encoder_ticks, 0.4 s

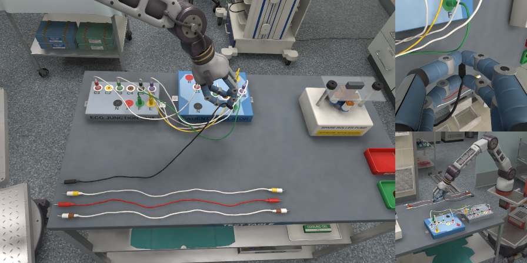R joints 7 36 86 -23 32 33, 1001 -142 176, 43 -26 -86, 80 -33 50, 0, tips 18 -4 147, 18 6 147, -18 9 147, -18 -7 147. Torso joints 417. Base. Camera 705 -570 767, 25 49 -84, 93 -35 8
2130,2453,3032,1792,2412,2423,0,18,-4,147,18,6,147,-18,9,147,-18,-7,147,417,0,0,2048

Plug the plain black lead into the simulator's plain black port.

2080,2461,2996,1781,2539,2293,0,18,6,142,18,-10,139,-18,-5,140,-18,7,140,417,0,0,2048
